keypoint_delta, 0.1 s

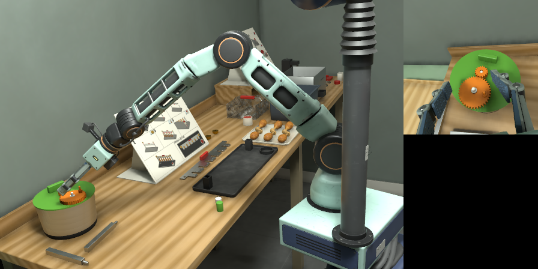R -445 541 1179, -76 64 14, 18 0 98, 87. Base. Camera 714, -3 34 94, 100 9 0

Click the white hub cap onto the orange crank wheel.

R517491505500499498498499498 B500500500
